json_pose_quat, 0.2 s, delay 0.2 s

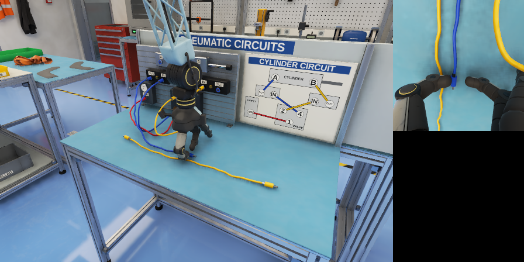R 600 -320 809, 0 -4 -100, 100 1 0, 27, tips 0 -26 158, 30 124 157, 0 24 160, -30 125 157. Base. Camera -16 -624 1268, 80 36 -48, 41 -91 -1
{"arm": {"position": [0.600, -0.320, 0.809], "rotation": [0.014, 0.703, 0.711, -0.013], "gripper": 0.027, "thumb": [0.000, -0.026, 0.158], "index": [0.030, 0.124, 0.157], "middle": [0.000, 0.024, 0.160], "ring": [-0.030, 0.125, 0.157]}, "base": [0.000, 0.000, 0.000]}

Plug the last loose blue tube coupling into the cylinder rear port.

{"arm": {"position": [0.605, -0.321, 0.798], "rotation": [0.015, 0.703, 0.711, -0.013], "gripper": 0.026, "index": [0.030, 0.125, 0.157], "middle": [0.000, 0.025, 0.160], "ring": [-0.030, 0.124, 0.157]}}
